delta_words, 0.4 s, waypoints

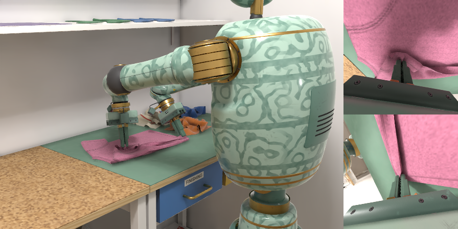R 42 489 1622, 44 82 -37, -62 58 53, 3. L -176 479 1471, 9 97 -21, 93 -1 37, 3. Base. Camera 1312, 0 24 97, 100 0 0

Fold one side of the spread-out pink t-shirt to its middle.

R left 1 up 1 away 1 tipnear 1 tipright 1 close 3 L left 2 down 3 near 5 tipnear 1 close 3 B500500500
